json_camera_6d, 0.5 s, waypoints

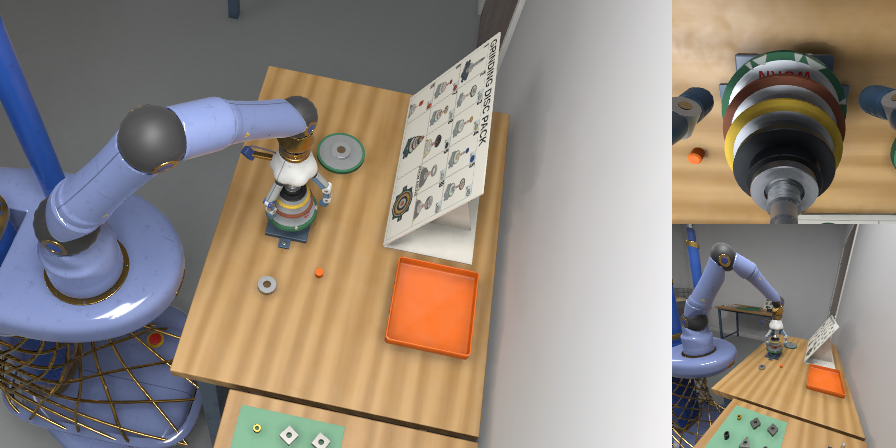R -90 -60 1548, -9 51 86, 65 -63 44, 110, tips 0 -60 146, 54 32 146, -57 33 146. Base. Camera 1402, 8 -51 -86
{"arm": {"position": [-0.090, -0.060, 1.548], "rotation": [-0.759, -0.590, 0.276, 0.646, -0.625, 0.439], "gripper": 0.110, "thumb": [0.000, -0.060, 0.146], "index": [0.054, 0.032, 0.146], "middle": [-0.057, 0.033, 0.146]}, "base": [0.000, 0.000, 0.000]}

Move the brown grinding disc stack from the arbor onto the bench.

{"arm": {"position": [-0.091, -0.055, 1.557], "rotation": [-0.759, -0.590, 0.276, 0.646, -0.625, 0.439], "gripper": 0.104, "thumb": [0.000, -0.060, 0.147], "index": [0.052, 0.030, 0.146], "middle": [-0.053, 0.030, 0.146]}, "base": [0.000, 0.000, 0.000]}
